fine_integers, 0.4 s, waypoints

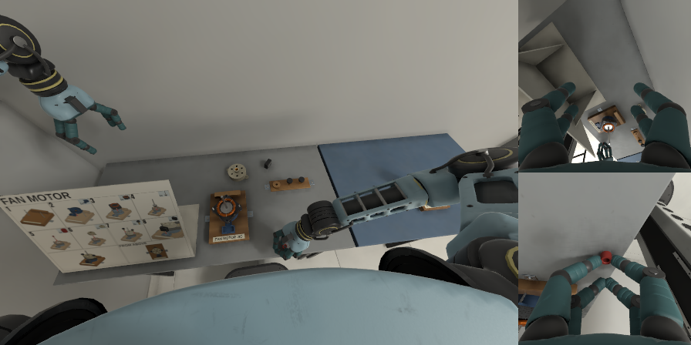R 215 -96 827, -10 41 -90, -97 -24 0, 10, tips 18 -11 130, 19 15 131, -19 7 130, -19 -4 130. L 519 369 1109, 0 0 -100, 85 -53 0, 78, tips 19 47 131, 19 -47 131, -19 -47 131, -19 48 131. Base. Head -8 57. Camera 123 -9 1452, 53 -8 -84, -14 -99 0
21476,-9601,82669,-22247,17429,4969,1003,1836,-1084,13028,1857,1539,13069,-1857,657,13012,-1857,-440,13050,51911,36931,110935,27488,15185,-21,7839,1871,4721,13123,1857,-4738,13146,-1857,-4743,13084,-1857,4777,13109,0,0,0,-1385,9984

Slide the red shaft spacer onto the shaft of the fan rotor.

21476,-9601,85469,-22365,17436,4975,0,1836,-686,12930,1857,747,12874,-1857,159,12816,-1857,156,12751,51907,36972,110916,27486,15184,-15,7920,1871,4769,13093,1857,-4762,13098,-1857,-4777,13081,-1857,4748,13065,0,5,0,-1383,9983
